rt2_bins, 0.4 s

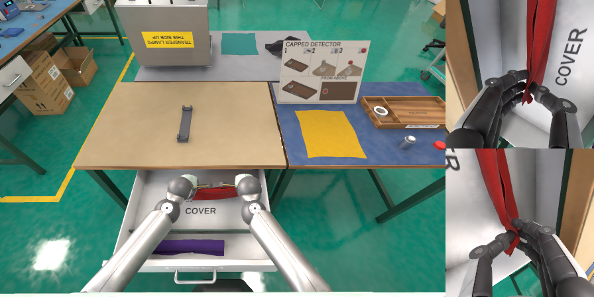R 552 -84 738, 52 0 -86, 86 -1 52, 2, tips 0 -16 144, 23 -4 145, 0 4 148, -23 -3 145. L 548 132 737, 50 0 -86, -86 1 -50, 2, tips 0 23 143, 23 6 144, 0 4 144, -23 6 143. Base. Head 0 52. Camera 129 0 1524, 62 0 -79, 0 -100 0

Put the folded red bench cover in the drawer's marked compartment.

0 89 128 97 128 164 128 255 128 128 128 128 128 128 128 128 128 128 128 128 91 128 98 128 161 128 255 128 128 128 128 128 128 128 128 128 128 128 128 128 128 128 128 128
